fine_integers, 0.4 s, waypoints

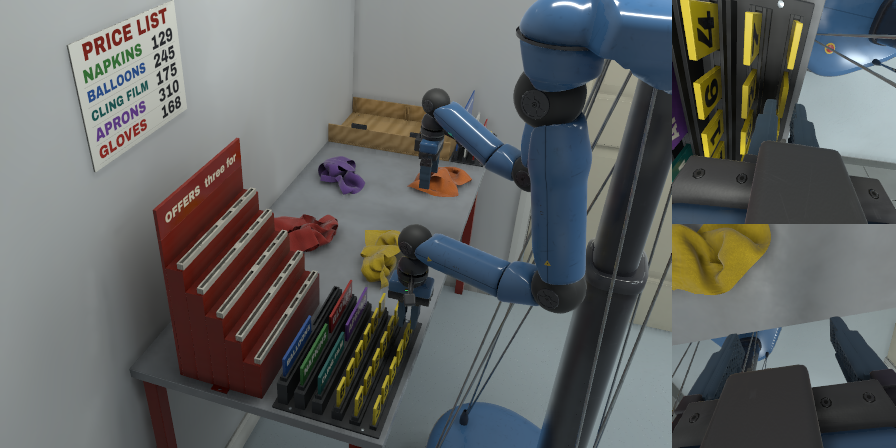R 372 -342 212, 0 0 -100, 0 -100 0, 94. L 296 138 86, 0 1 -100, -100 0 0, 18. Base. Camera 66 1286 1097, 28 -79 -54, -94 -34 1
37159,-34212,21177,-31410,11,-7,9400,29631,13823,8593,-22196,22174,101,1750,0,0,0

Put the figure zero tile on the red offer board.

37095,-34201,21198,-31409,11,-18,9400,29703,13721,6479,-22188,22163,23,1751,-2,-2,-1
